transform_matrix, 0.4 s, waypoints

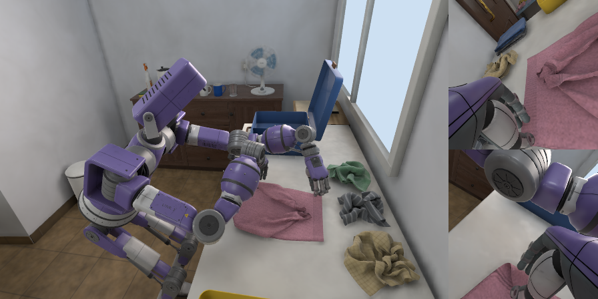R 482 112 51, -1 0 -100, 13 99 0, 26, tips 15 26 125, 21 67 125, 4 68 125, -12 68 121. L 711 93 32, 11 0 -99, -36 93 -4, 16, tips 15 -31 125, 21 -63 125, 4 -62 125, -12 -63 121. Base. Camera 589 -750 690, -23 84 -49, 97 22 -7
right matrix: -0.992 0.127 -0.005 0.482 0.128 0.992 -0.004 0.112 0.005 -0.004 -1.000 0.051; gripper: 0.026; thumb: 0.015 0.026 0.125; index: 0.021 0.067 0.125; middle: 0.004 0.068 0.125; ring: -0.012 0.068 0.121
left matrix: -0.927 -0.359 0.113 0.711 -0.361 0.933 0.004 0.093 -0.107 -0.037 -0.994 0.032; gripper: 0.016; thumb: 0.015 -0.031 0.125; index: 0.021 -0.063 0.125; middle: 0.004 -0.062 0.125; ring: -0.012 -0.063 0.121
base: 0.000 0.000 0.000

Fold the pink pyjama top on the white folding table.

right matrix: -0.994 0.109 0.001 0.482 0.109 0.994 -0.002 0.119 -0.001 -0.002 -1.000 0.037; middle: 0.004 0.067 0.125
left matrix: -0.931 -0.345 0.118 0.711 -0.346 0.938 0.006 0.091 -0.113 -0.035 -0.993 0.027; thumb: 0.015 -0.031 0.124
